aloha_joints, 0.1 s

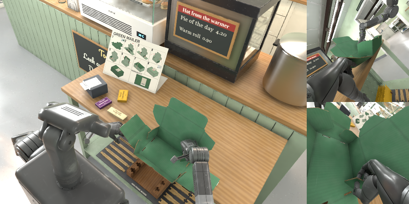R joints 43 28 -43 94 50 -63 -14, 541 -92 850, 16 1 -99, 61 78 10, 0, tips 17 33 108, 20 47 106, 7 45 63, -10 43 56, -22 42 50. L joints 6 49 -20 93 131 -42 -96, 441 220 811, 39 -53 -75, -35 67 -66, 72, tips 15 12 123, 15 -106 124, 7 -44 75, -10 -40 66, -21 -39 59. Torso joints 297. Base. Camera -140 -371 1896, 58 42 -70, 62 -78 5
[0.099, 0.855, -0.358, 1.616, 2.288, -0.726, -1.681, 0.75, 0.015, 0.012, 0.123, 0.015, -0.106, 0.124, 0.007, -0.044, 0.075, -0.010, -0.040, 0.066, -0.021, -0.039, 0.059, 0.753, 0.497, -0.751, 1.633, 0.875, -1.091, -0.236, 0.00, 0.017, 0.033, 0.108, 0.020, 0.047, 0.106, 0.007, 0.045, 0.063, -0.010, 0.043, 0.056, -0.022, 0.042, 0.050, 0.297, 0.000, 0.000, 0.000]

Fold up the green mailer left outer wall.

[0.186, 0.981, -0.493, 1.757, 2.169, -0.572, -1.398, 0.75, 0.015, 0.012, 0.124, 0.016, -0.107, 0.123, 0.007, -0.044, 0.075, -0.010, -0.040, 0.067, -0.021, -0.039, 0.059, 0.750, 0.495, -0.753, 1.630, 0.875, -1.086, -0.240, 0.00, 0.018, 0.048, 0.096, 0.024, 0.031, 0.093, 0.007, 0.045, 0.063, -0.010, 0.043, 0.056, -0.022, 0.042, 0.050, 0.297, 0.000, 0.000, 0.000]
